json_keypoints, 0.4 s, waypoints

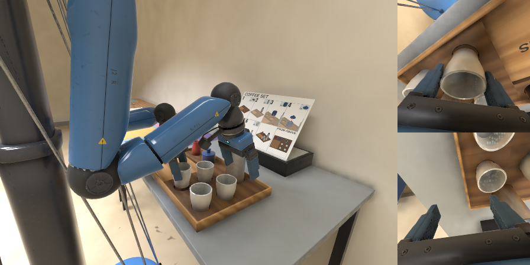R 373 -225 968, 34 0 -94, 0 100 0, 94. L 280 -21 884, 18 -18 -97, 71 71 0, 74. Base. Camera -14 -579 1233, 53 80 -30, 84 -55 2
{"right": {"points": [332.0, -225.0, 1081.1, 373.0, -282.1, 968.4, 372.7, -168.2, 968.1]}, "left": {"points": [258.1, 1.3, 999.7, 313.4, 12.4, 883.8, 247.0, -54.2, 883.9]}, "base": [0.0, 0.0, 0.000]}

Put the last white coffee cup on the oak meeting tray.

{"right": {"points": [330.5, -225.0, 1081.0, 372.2, -281.8, 968.4, 372.2, -167.9, 968.5]}, "left": {"points": [257.9, 1.7, 986.9, 311.2, 10.6, 871.0, 249.0, -51.8, 871.2]}, "base": [-0.1, 0.1, 0.000]}
